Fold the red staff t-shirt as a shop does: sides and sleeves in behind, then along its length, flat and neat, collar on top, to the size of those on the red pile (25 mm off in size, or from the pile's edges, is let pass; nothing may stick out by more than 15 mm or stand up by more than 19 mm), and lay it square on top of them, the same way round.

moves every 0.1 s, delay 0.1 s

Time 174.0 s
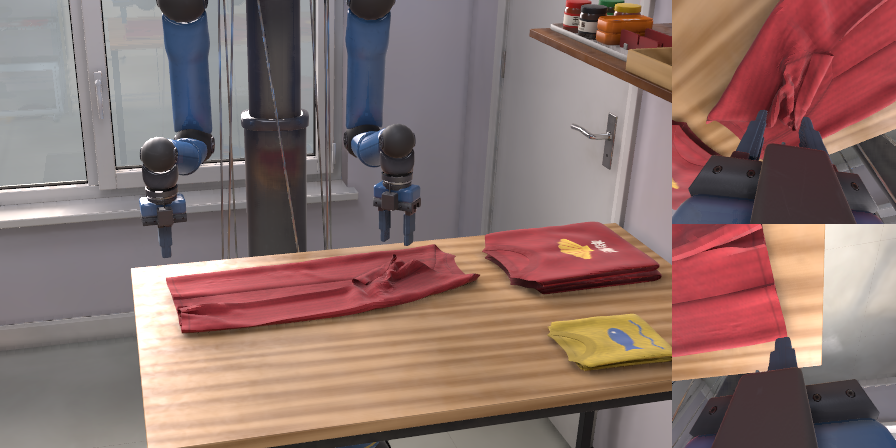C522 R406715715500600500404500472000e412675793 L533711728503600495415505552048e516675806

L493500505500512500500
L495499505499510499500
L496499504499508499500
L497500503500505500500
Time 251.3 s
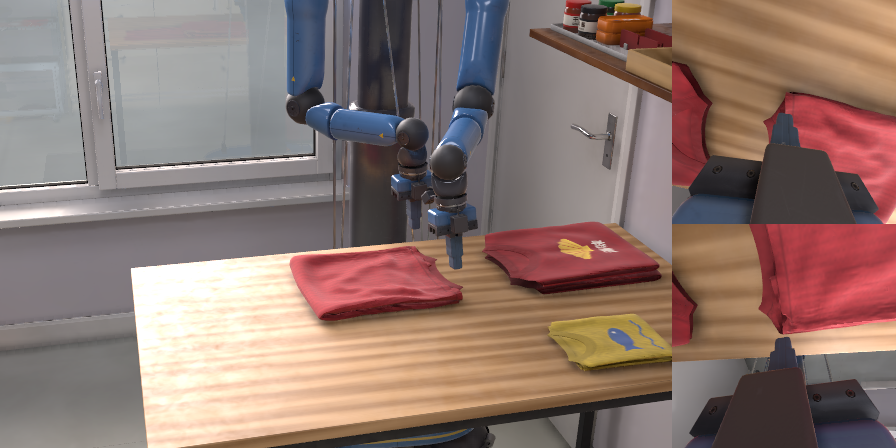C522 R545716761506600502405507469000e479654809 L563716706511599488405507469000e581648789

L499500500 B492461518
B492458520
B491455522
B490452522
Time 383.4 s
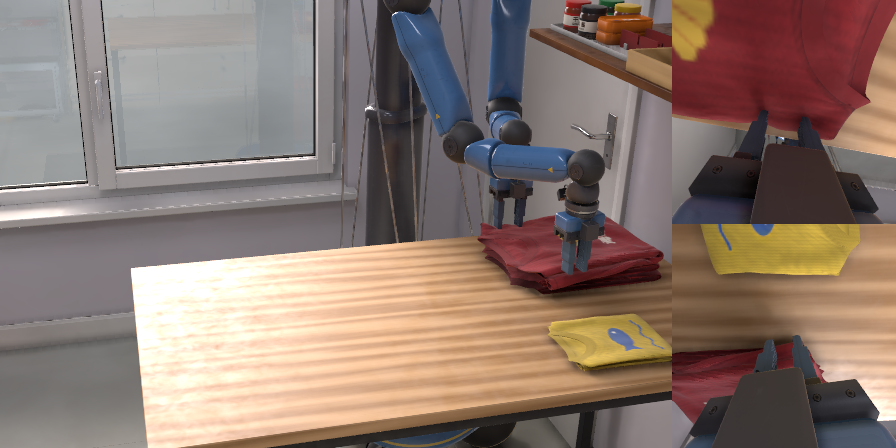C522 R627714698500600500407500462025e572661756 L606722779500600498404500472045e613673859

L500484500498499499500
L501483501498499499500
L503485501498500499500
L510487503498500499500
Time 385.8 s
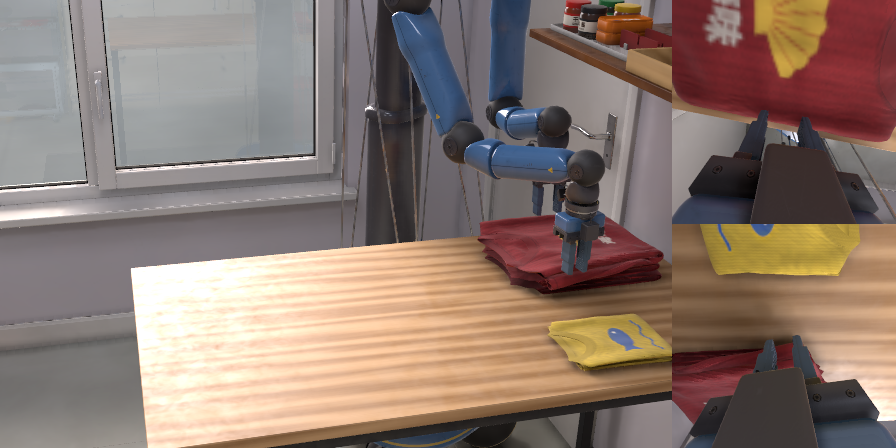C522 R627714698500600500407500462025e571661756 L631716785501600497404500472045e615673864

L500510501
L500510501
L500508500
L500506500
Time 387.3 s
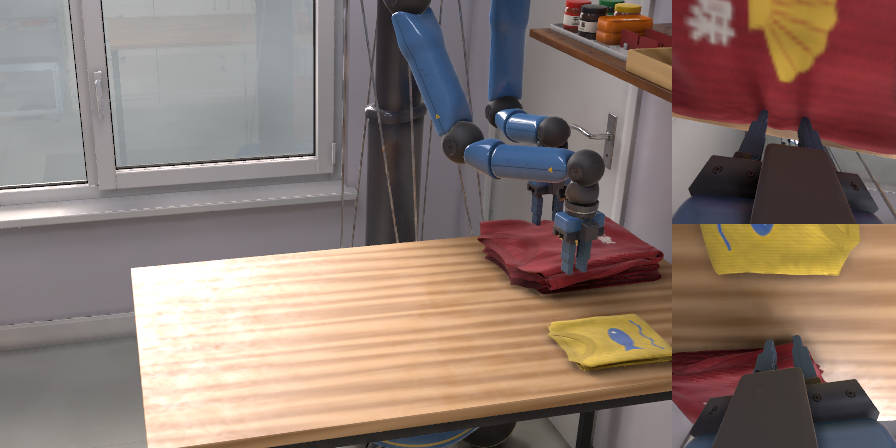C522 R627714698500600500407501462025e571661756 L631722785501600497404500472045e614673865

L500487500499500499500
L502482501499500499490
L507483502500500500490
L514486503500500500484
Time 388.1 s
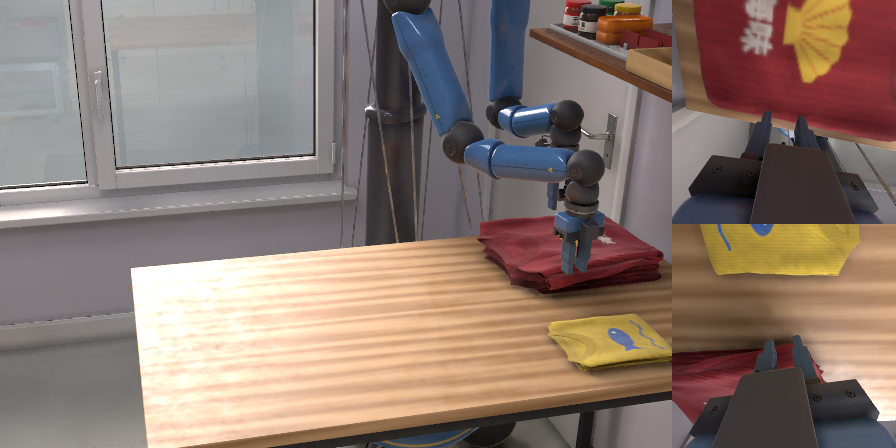C522 R627714698500600500407501462025e571661756 L641713787502600495404500472035e615673864

L516507504
L508508502502500500500
L503509500
L500509500
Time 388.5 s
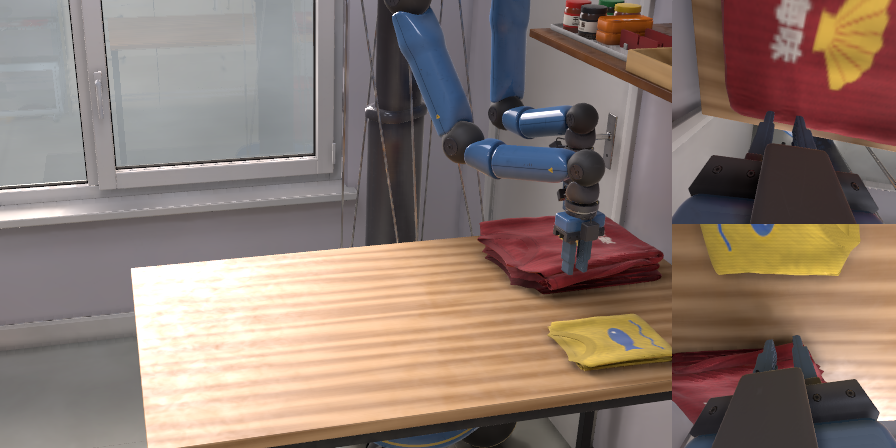C522 R627714698500600500407500462025e571661756 L649716789501600496404500472029e616673863

L499509500
L500509500
L500508500
L500507501
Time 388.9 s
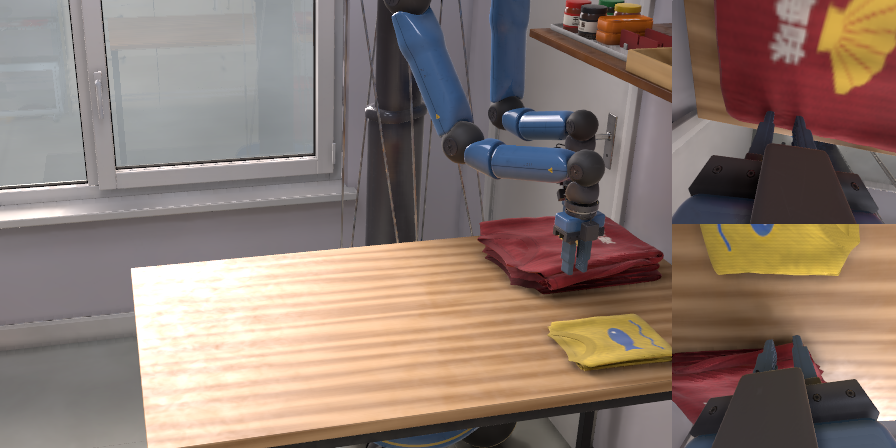C522 R627714698500600500407500462025e571661756 L649720789501600497404500472029e616673863

L500506500
L500504500
L500503500
hold
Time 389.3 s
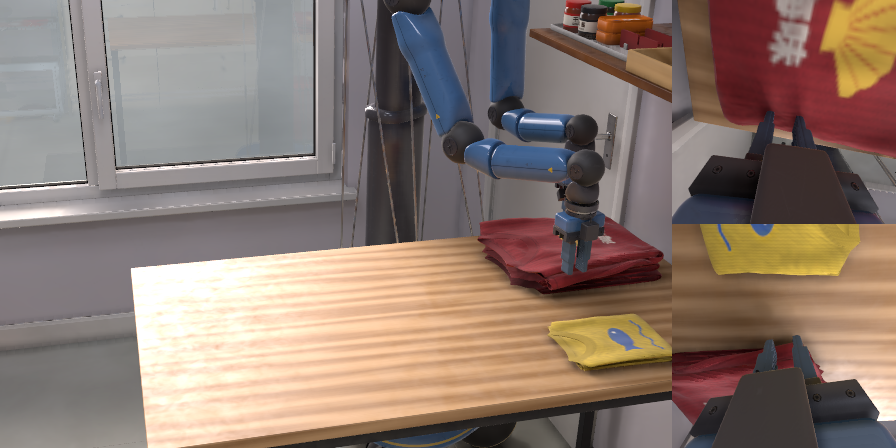C522 R627714698500600500407501462025e571661756 L649722789501600497404500472029e616673863

hold
hold
L500502500
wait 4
L500499501
L500495501499500500500
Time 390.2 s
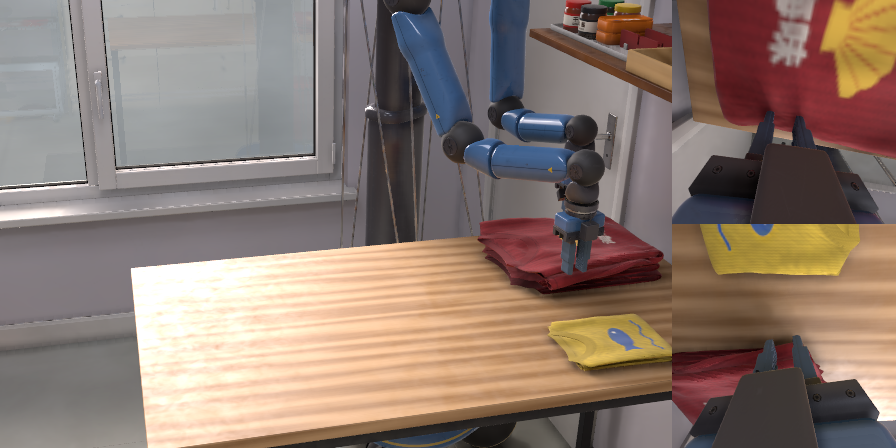C522 R627714698500600500407501462025e571661756 L649722789501600497404500472029e616673863

L500490500
L500485500498500500500
L500483500497501499500
L499484500497503499500
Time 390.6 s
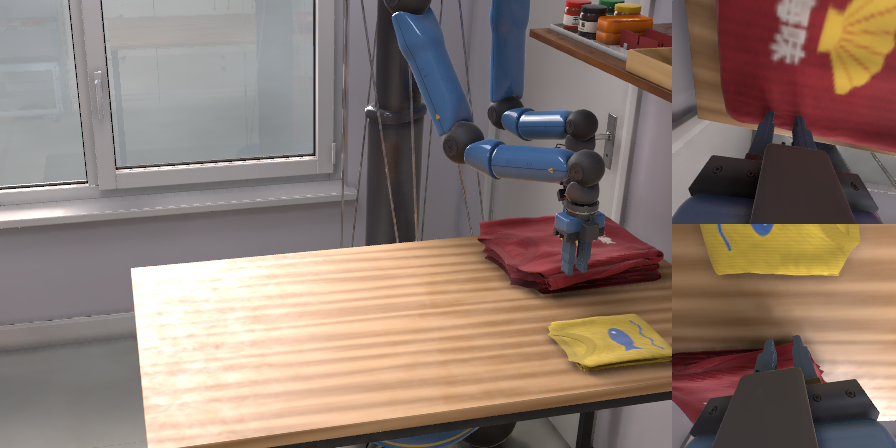C522 R627714698500600500407500462025e571661756 L649718789502600495404500472029e615673864

L498485498497505499500
L498486496496507498500
L498487495496508497500
L497487494496508498500
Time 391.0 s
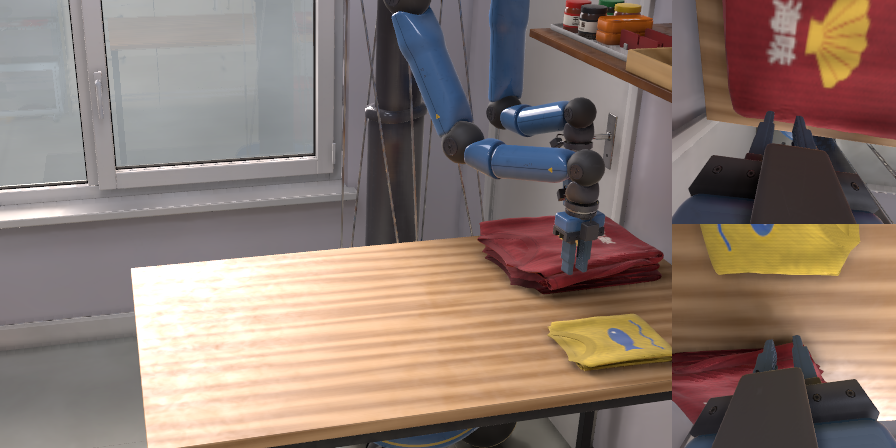C522 R627714698500600500407501462025e571661756 L649712788503599489402501479029e615673865

L497490495497506498500
L498494497498504499500
hold
L500499499499501500500
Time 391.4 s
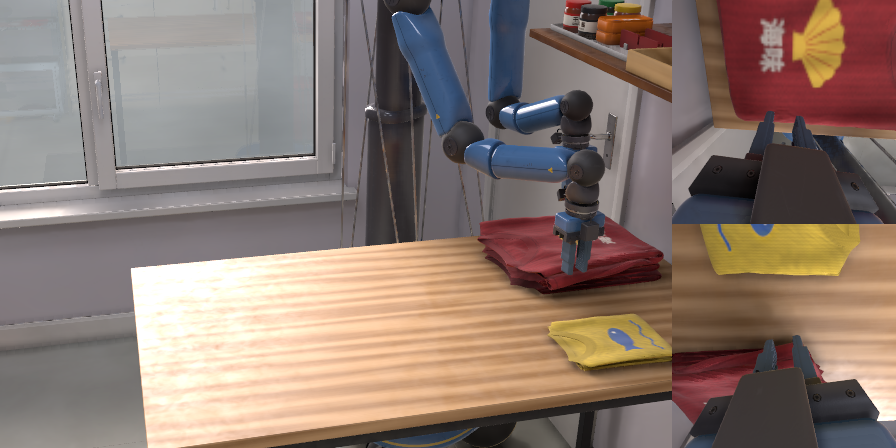C522 R627714698500600500407501462025e571661756 L648707786505599484401503488029e614673865

hold
hold
hold
B499498491
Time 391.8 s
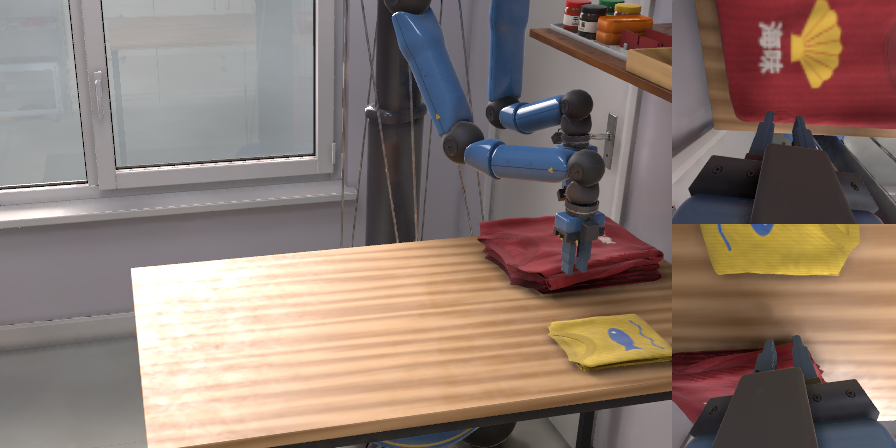C522 R627714698500600500407500462025e571661756 L648707786504599483401503489029e614673866

B497494476
B494490460
B492486447
B490484438
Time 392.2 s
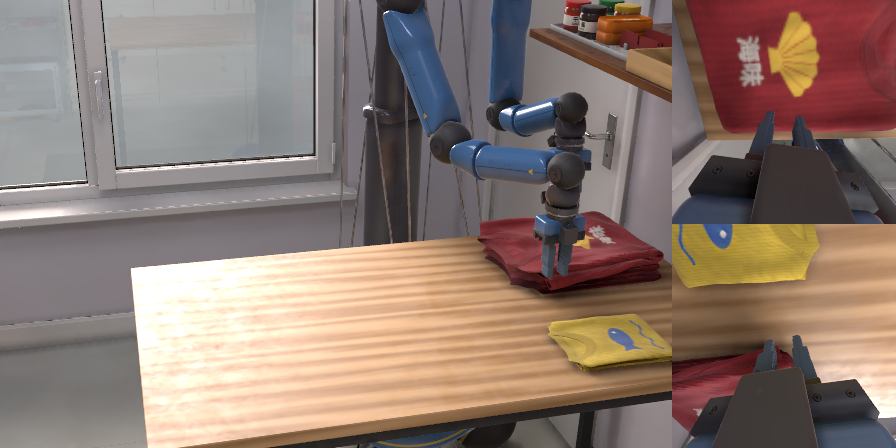C522 R616714694500600500405500469025e563661754 L642707780503598483400502496029e613673861

B489482433
B489483434
B491485439
B492488449
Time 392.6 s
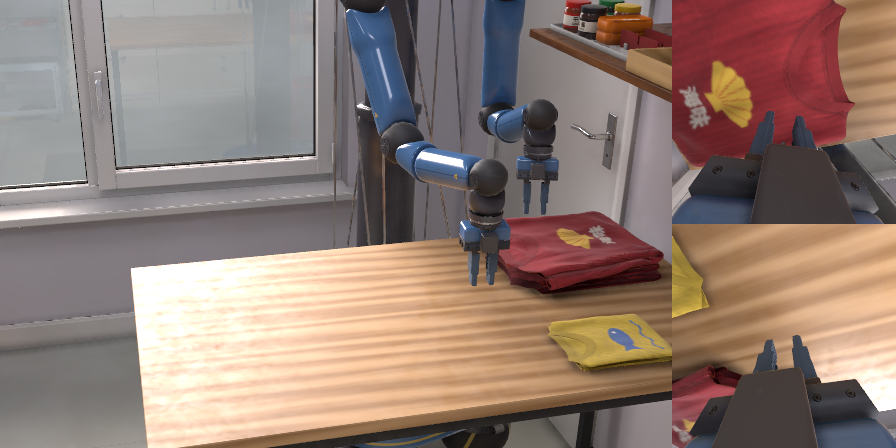C522 R575714684501600500401501488025e537661754 L618707763500599483401503516029e608673849

B494491462
B497494478
hold
hold
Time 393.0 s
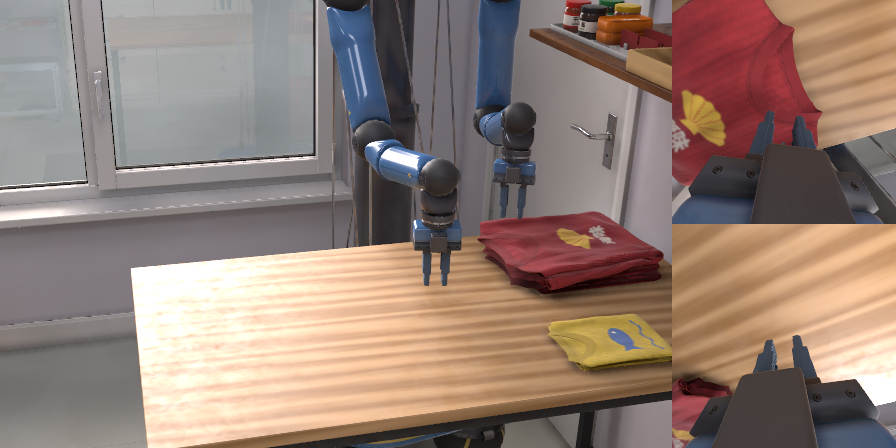C522 R550714683501600500400501500025e522661757 L603707756498599483404503528029e603673842

hold
hold
hold
hold
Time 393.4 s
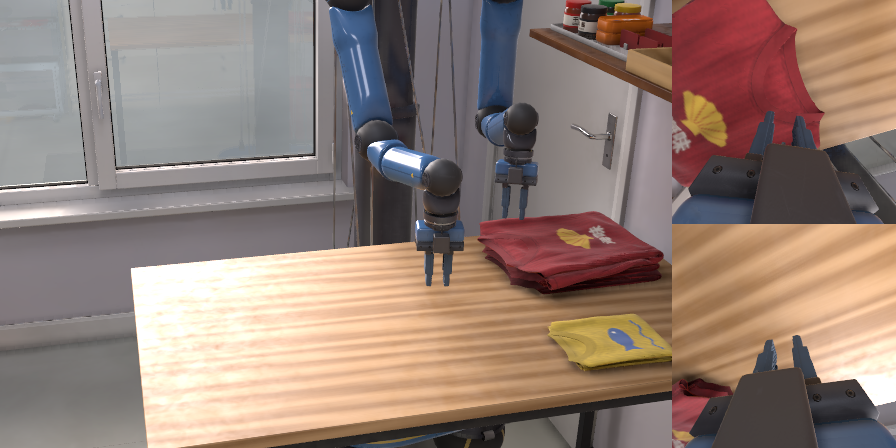C522 R552714682500600500400500500025e522661756 L604707756498599483404502527029e603673842

hold
hold
hold
L501500499500501500500
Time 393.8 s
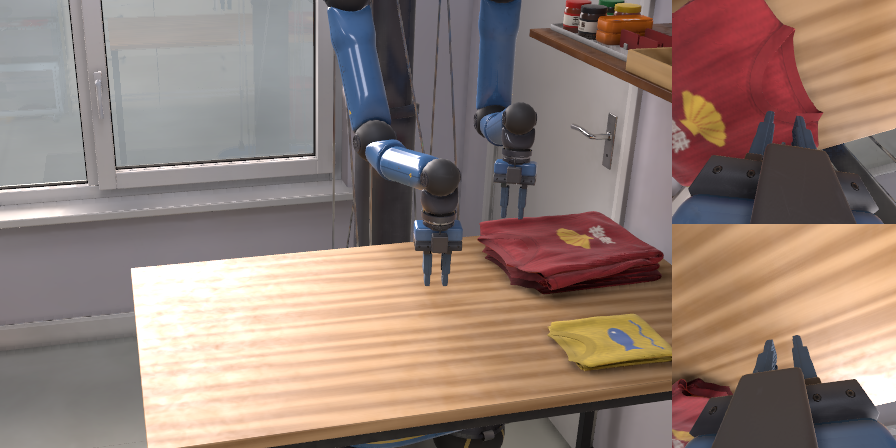C522 R551714682501600500400501500025e522661756 L603707756498599483404503527029e603673842

L501499497500502500500
L501498494501504499500
L502498492501506498500
L503498489501508498500
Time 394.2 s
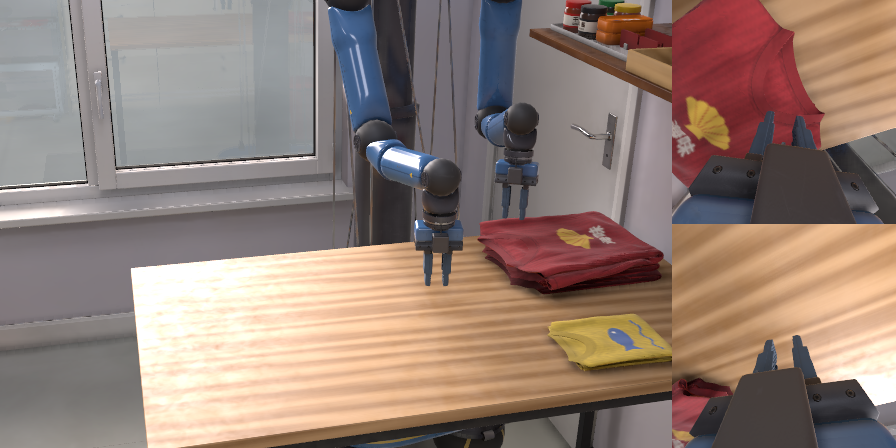C522 R552714682500600500400500500025e522661756 L604707754498599484405503532029e603673840

L505498486501510498503
L506498483502511498500
L505499482502512498504
L505499482502512498500
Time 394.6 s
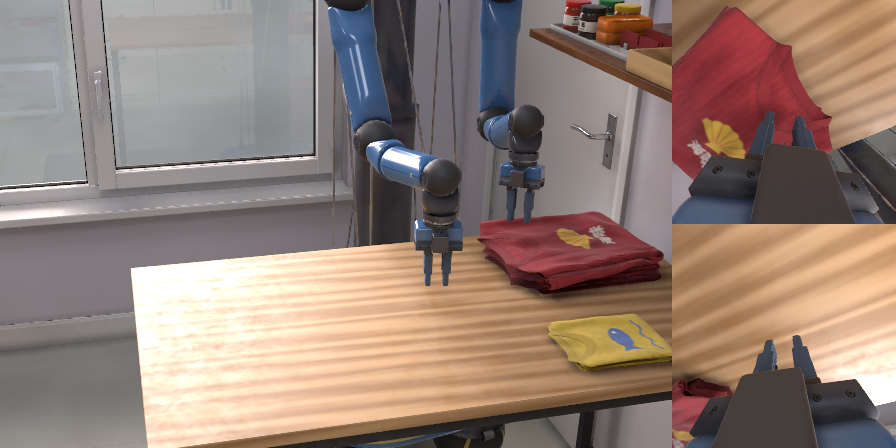C522 R552714682500600500400500500025e522661756 L606706747499599486412505546030e604673832

L505498482501512497500
L504498482501512497500
L504499482502512498500
L505500482502512498500
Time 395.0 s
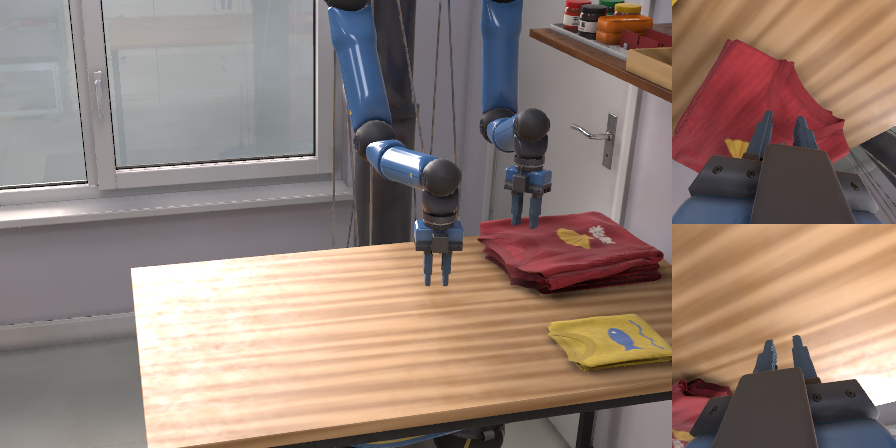C522 R551714682501600500400501500025e522661756 L608706739500599489422507562033e604671823

L505500481501512497503
L505499481501511497500
L505499481502512498504
L505500480502512499500
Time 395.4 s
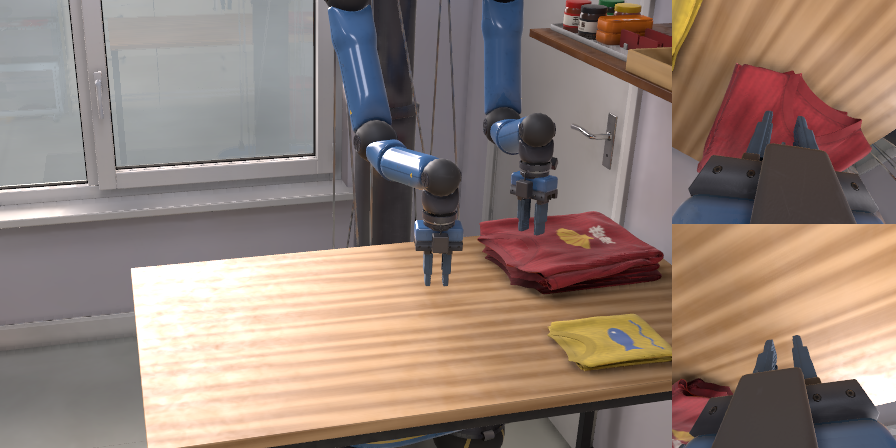C522 R552714682500600500400500500025e522661756 L610706730502600491435508576033e605668814

L505500478502511499505
L505501477502511500500
L505502476502512500500
L504503477502512500500
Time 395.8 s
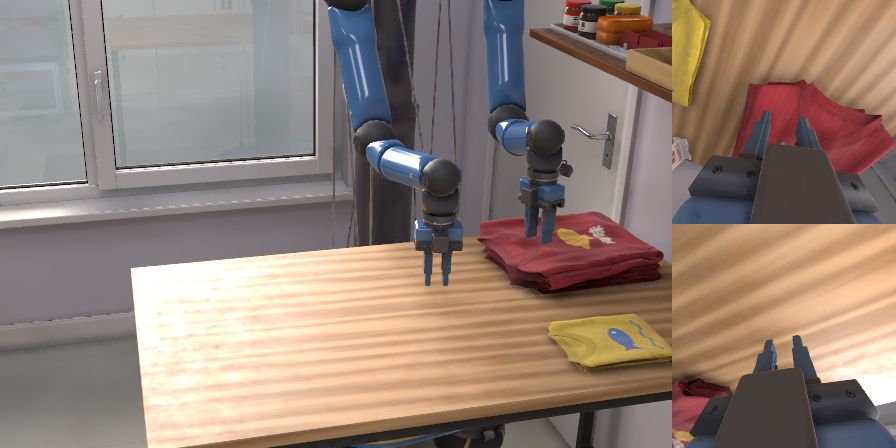C522 R551714682500600500400500500025e522661756 L612706720501600495450505586038e606664803

L503503479502511500500
L502504483502511500500
L501505487501510500503
L501508492501507500500
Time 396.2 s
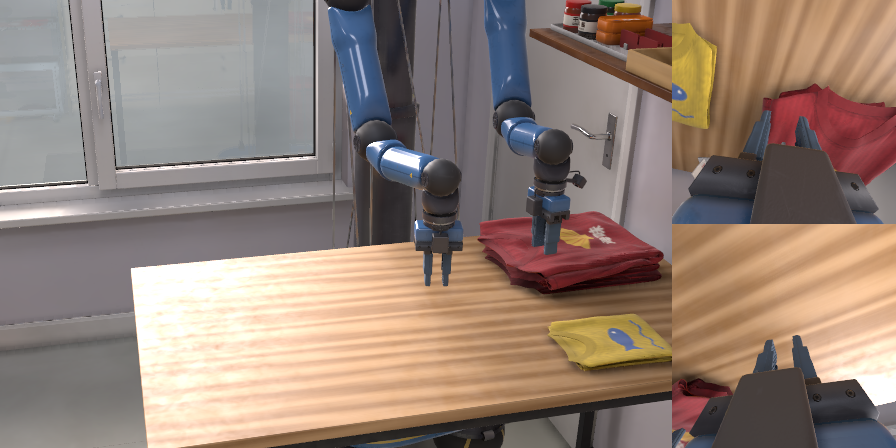C522 R551714682500600500400500500025e522661756 L613708712501600498466502594038e607658793

L501509496501504501505
L500507499501502501500
L500504499
L499502499500501500500
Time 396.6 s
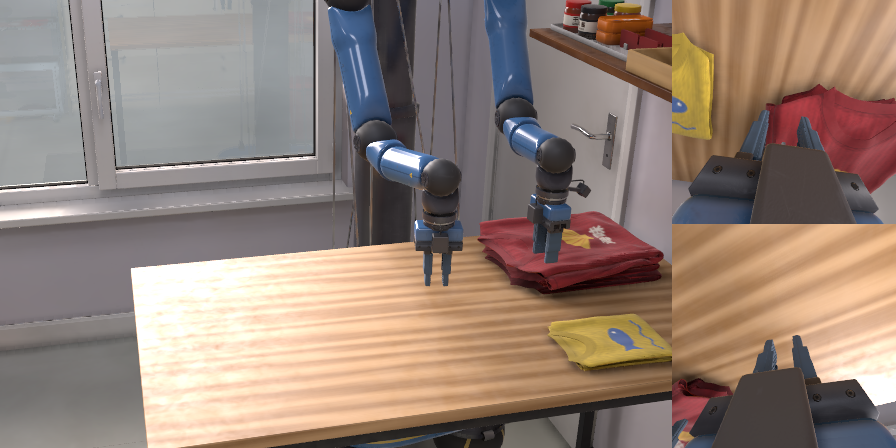C522 R552714682500600500400500500025e522661756 L614712710500600500471500596043e607656790

hold
hold
L500500501
hold
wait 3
